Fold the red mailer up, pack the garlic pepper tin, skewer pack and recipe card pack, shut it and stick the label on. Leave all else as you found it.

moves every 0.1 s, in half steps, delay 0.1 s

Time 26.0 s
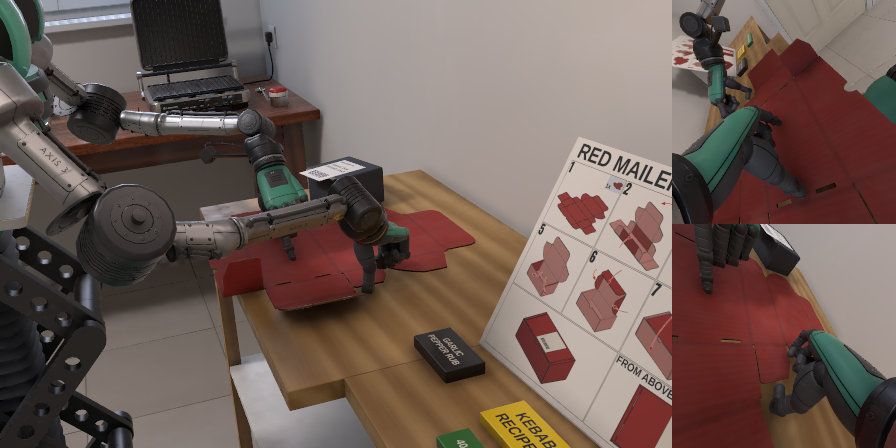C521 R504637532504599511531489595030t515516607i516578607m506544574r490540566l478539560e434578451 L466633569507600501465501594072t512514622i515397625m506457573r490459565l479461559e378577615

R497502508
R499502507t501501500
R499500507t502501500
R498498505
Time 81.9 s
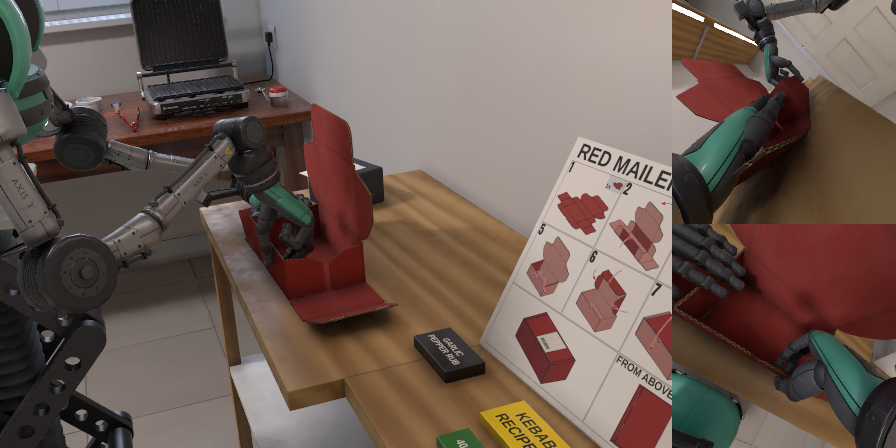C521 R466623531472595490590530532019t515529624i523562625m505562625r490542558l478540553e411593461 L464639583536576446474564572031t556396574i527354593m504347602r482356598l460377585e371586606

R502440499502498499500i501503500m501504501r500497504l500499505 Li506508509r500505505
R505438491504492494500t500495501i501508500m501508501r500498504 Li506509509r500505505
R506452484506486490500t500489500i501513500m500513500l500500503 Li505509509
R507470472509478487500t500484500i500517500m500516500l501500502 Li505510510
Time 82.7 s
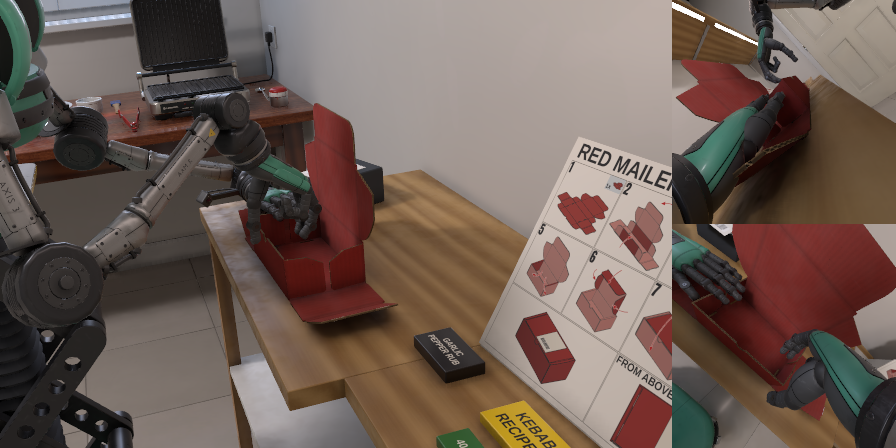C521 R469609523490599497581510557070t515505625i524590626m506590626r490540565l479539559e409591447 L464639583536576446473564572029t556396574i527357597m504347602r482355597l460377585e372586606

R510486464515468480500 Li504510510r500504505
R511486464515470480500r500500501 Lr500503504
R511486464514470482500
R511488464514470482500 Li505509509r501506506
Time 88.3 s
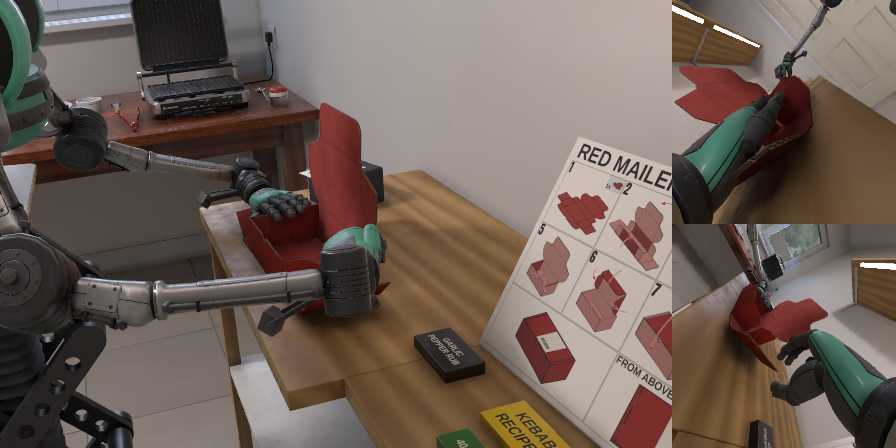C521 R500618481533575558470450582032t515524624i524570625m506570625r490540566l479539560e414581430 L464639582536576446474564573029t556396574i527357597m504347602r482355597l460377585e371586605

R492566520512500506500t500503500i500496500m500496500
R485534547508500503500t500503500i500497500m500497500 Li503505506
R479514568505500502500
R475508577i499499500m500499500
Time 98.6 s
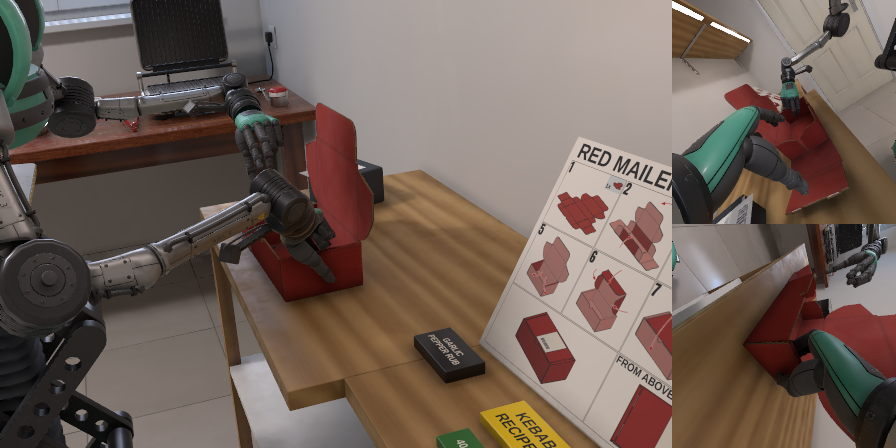C521 R485628523548586516466502594004t514539623i523558624m506557624r490544555l478542551e413586437 L455608598518587454470550582096t516508624i524398625m506396625r490460566l479461560e363574624

Rt500523489i499493498m499486492 L491570537t500496501i500503500m500500501
L494566525500502500500t500495502i500502501m500502501r500500499l500500499
L500562509t500508499i500502500m500503500r501500500
L506548486t500503498i500504500m500503499r501500500
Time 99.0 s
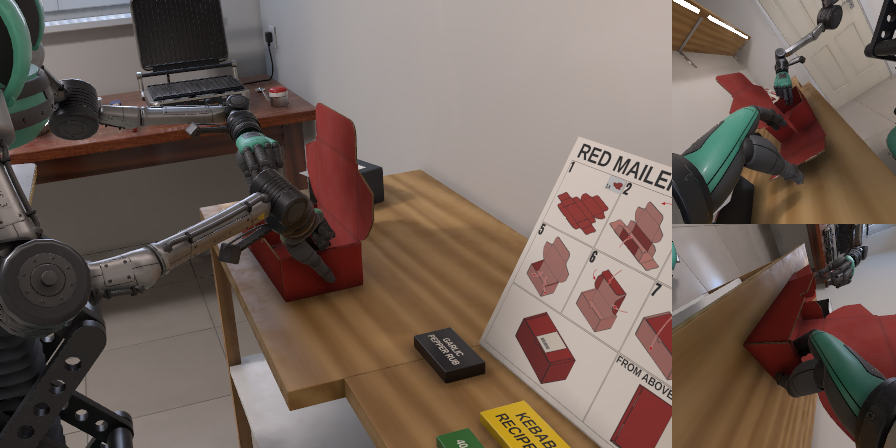C521 R485628523548586516466502594004t514539623i523558624m504557624r490544555l478542550e413586437 L453622604517586453471550581079t515498626i524405626m506403626r490460566l479461560e366576621

L516524464t500503498m500504499r500500501
R501510497 L519488451502498499500t500499499i500501500m500503500r499500500
L515456448501498497500t500496500l500500501
L513428454504496494500m500502500
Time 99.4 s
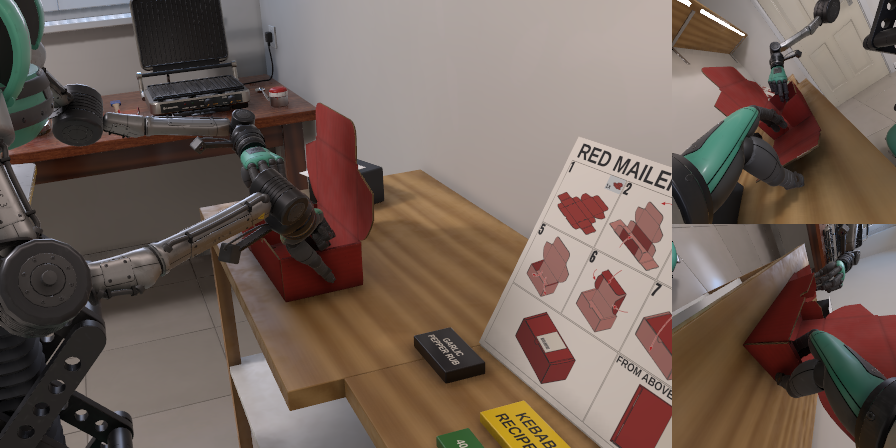C521 R485628523548586516466502594004t514539623i523558624m504557624r490544555l478542550e413586437 L456624597518587454471550582078t515502624i523409626m506408625r490460566l479461559e366578619

L513418454508492489500t500483501i500507500m500508499r500500498l500499499e468492517
L514424447508490485500t501471499i499513500m500513498r500500497l501500497e467492514
L517432439509488482500t501472499i499513500m500512499l501499497
L520442431508488480500t500509499i500494500m500493501r500500502l500500501
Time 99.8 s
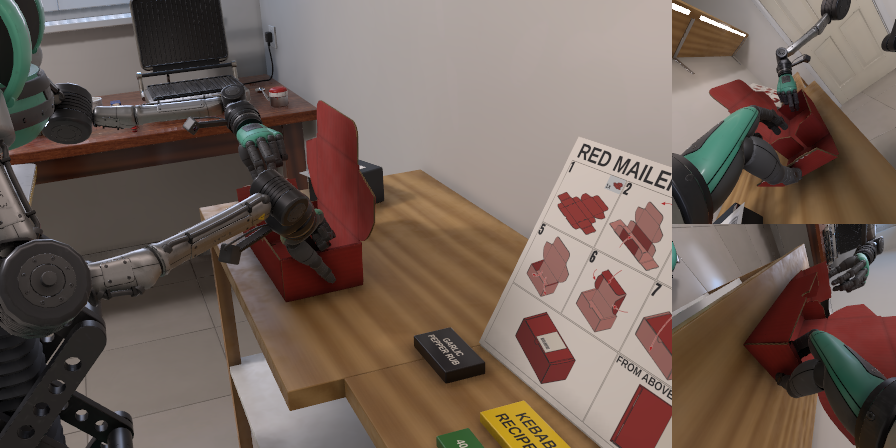C521 R485628523548586516466502594004t514538623i523558624m504557624r490544555l478542550e413586437 L459609587527588460470547583050t515483625i523418626m506419624r490460564l479461558e359577622

L522452425508488479500t500522499r500500502l500500502
L514466460506490480500t500517499i501497499m500497501
Rt500524489i500494498m501486492 L496488529505492482500t500506498i501502499m500502500r500500501
L481506585504492485500t500501500m500505500
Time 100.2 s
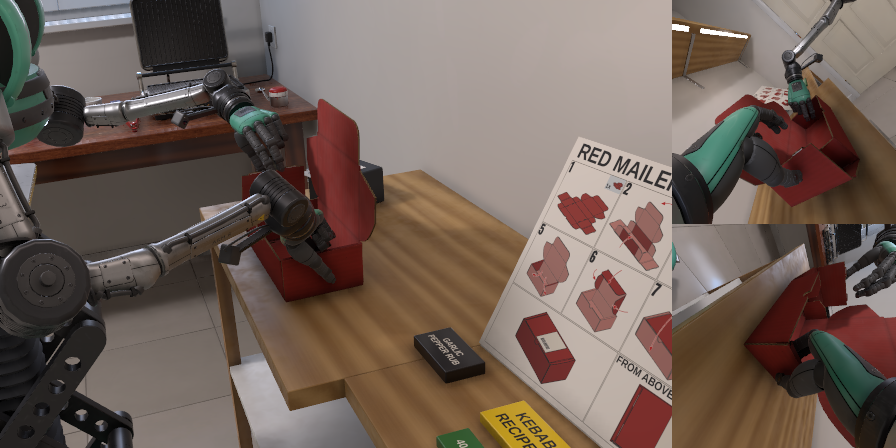C521 R485628523548586516466501594004t514538623i523558624m504557624r490544555l478542550e413586437 L463600577542585468470546584070t515498624i523413626m506413625r490460566l479461559e355577621

L474512603503492488500t500499501i500505500m500505500
L472516604504494489500t500492501i500503500m500502500
L471522601504494489500t501480500i499507500m500506499r500499498l500500499
L470534594505492487500t501473498i499510499m500509498r500500497l501500497
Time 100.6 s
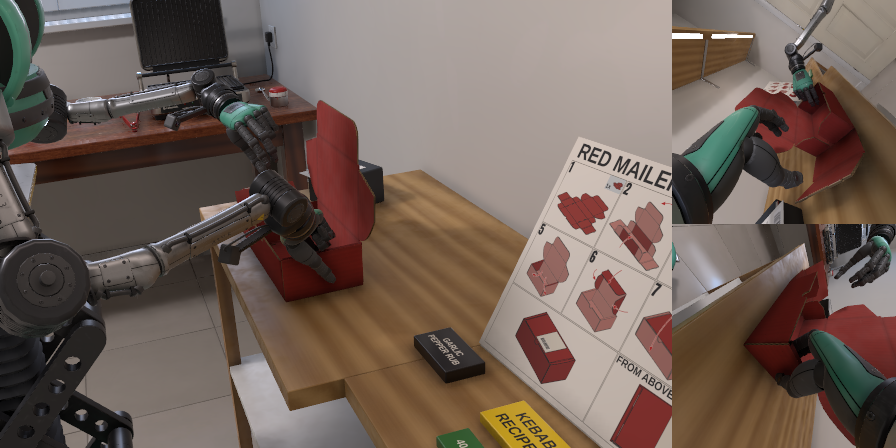C521 R485628523548586516466502594004t513538623i523558624m505557624r490544555l478542550e412586437 L457602598551581473470547583062t515495625i524418625m506418625r490460566l479461559e346575623

L471548587506490484500t500501500i500502500m500502500r500500501l500500501
L478544566506492486500t499505500i501503500m500503501r500500502e474506488
L490524534t499504501r500500502l500500502
Lt500485498i500506500m500505499r500500499l501500499
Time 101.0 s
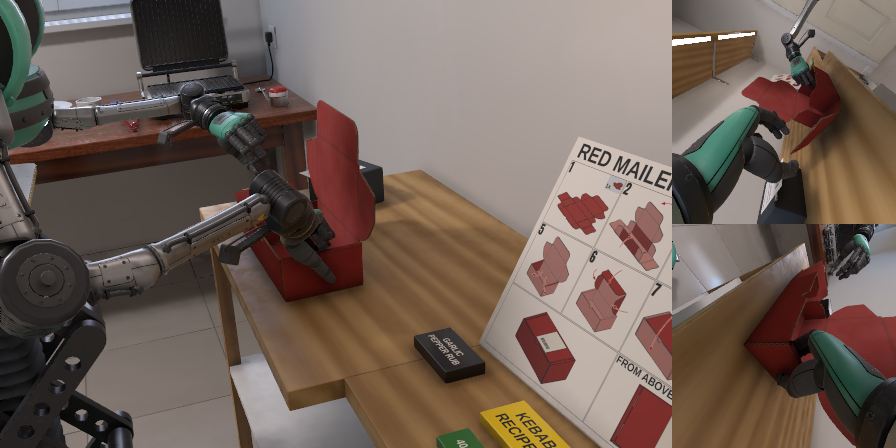C521 R485628523548586516466502594004t513538623i523558624m505557624r490544555l478542550e412586437 L452609614561576479470547583048t515486624i524424625m506423625r490460566l478461560e340576620

Lt500498500i500501500m500501500r500500499l501500500
L501500497500500500500t500500499r500499500
Lt500505500r500500501
Lt500501500
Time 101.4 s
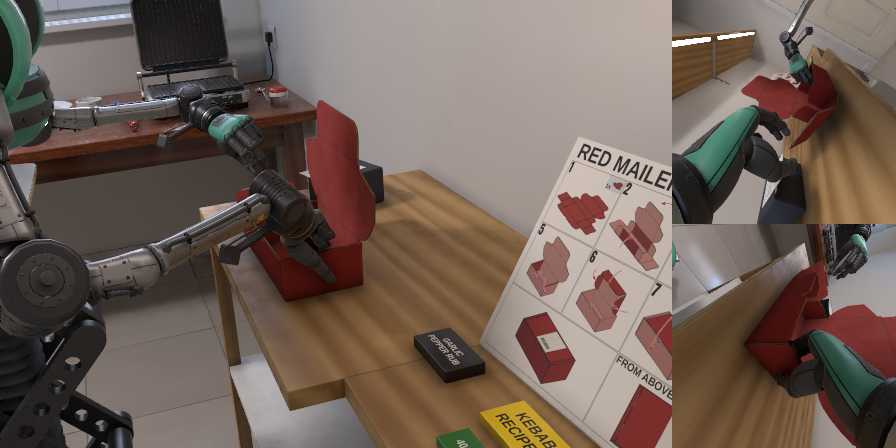C521 R485628523548586516466502594004t513538623i523558624m505557624r490544555l478542550e412586437 L452610614561576479470547583041t515481624i524426625m506425625r490459566l479461559e340576620

L503516501497500499500t500495501i500505500m500506500
L504546503495500498500t500490501i500510500m500510500
L504568500490500498500t500492499i499504500m500504499r500500499l500500499
L505576493488500497500t500499500m500501500l499500500
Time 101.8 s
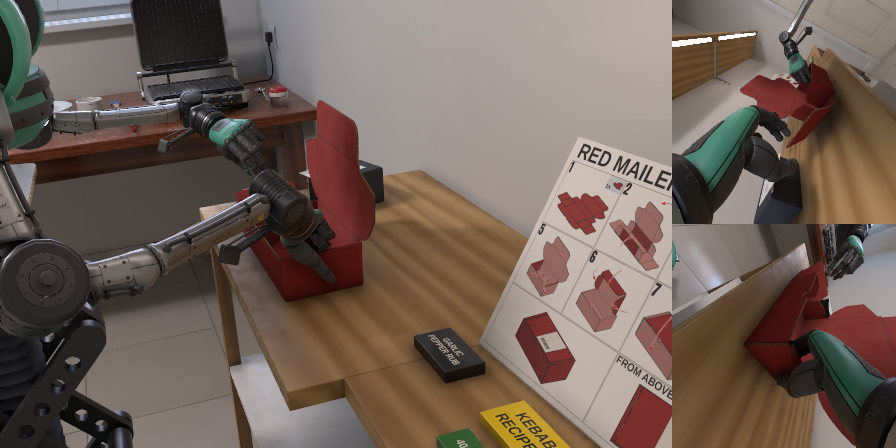C521 R485628523548586516466502594004t513538623i523558624m505557624r490544555l478542550e412586437 L452616614562575477471549582028t515475625i524432625m506432625r490460566l479461560e343580617

L513560476489500496500t500497500i500503500m500503500l500501500
L519534451494500496500t501490498i500506499m500506499r500500499l500500499
L524512435497500499500t500499500i500501500m500502500r500500501l501500500
L525508428497500499500t500497500i500501500m500502500r500500501e504514480
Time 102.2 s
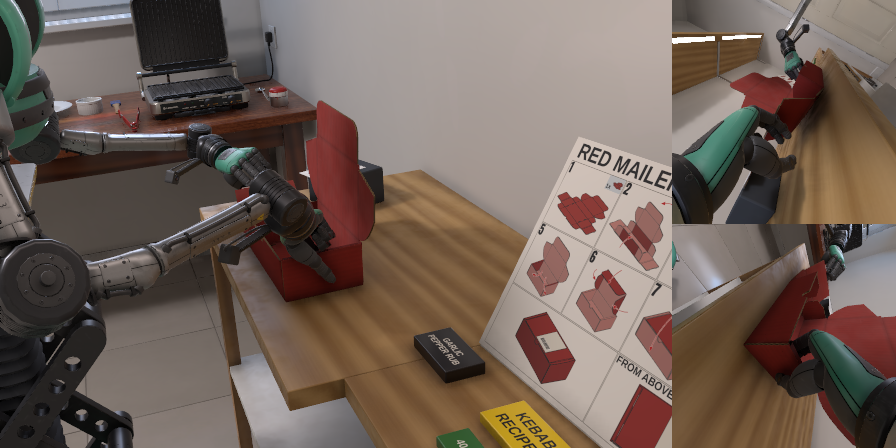C521 R485628523548586516466502594004t513538623i523558624m505557624r490544555l478542550e412586437 L455626607564572472472555579018t516469624i524436625m506436625r490460565l478461559e347585611

L526500430t501489497i499505499m500506498r500500498l500499499
L526488434497500499500t502478492i499511497m500511496r500500497l501500497
L522472439t499504501i500499501m500498501r500500501l500500501
L520458444m500493503r500500502l500500502
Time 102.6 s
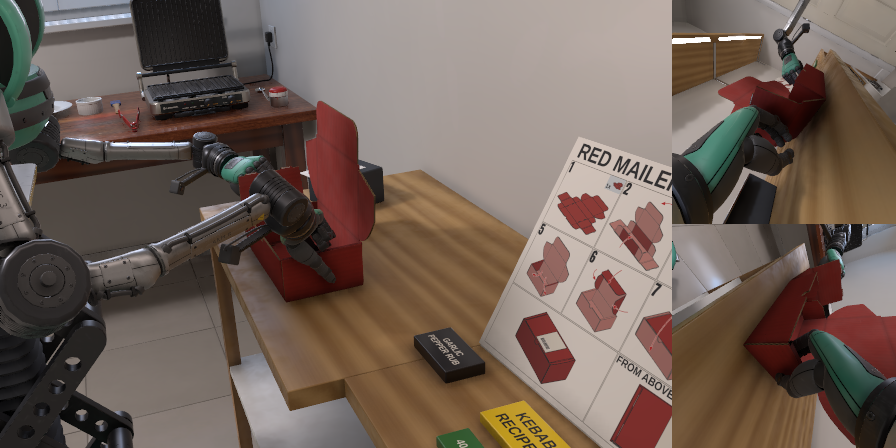C521 R485628523548586516466502594004t513538623i523557624m505557624r490544555l478542550e413586437 L460625593564571470473557577000t517455619i523442623m506444622r490460564l479461557e347587608

L518450449i501492503m500489504l500500502
L515448457t500506501i501495501m500492502
L514456464
L513472467m501500500
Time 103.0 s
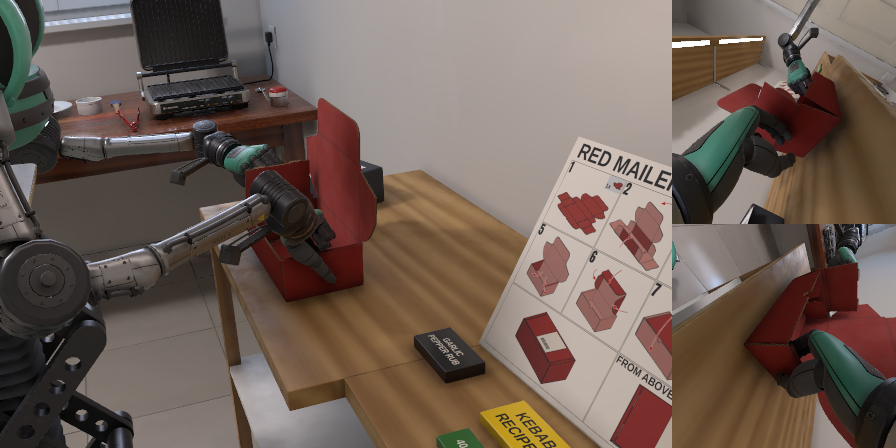C521 R485628523548586516466502594004t514538623i523558624m505557623r490544555l478542550e412586437 L464615584564571471473557578022t515471624i523436626m506433626r490460566l479461560e347586609

L514488469m500503499
L514500469
L511508472
R499508503 L511516472e507504492
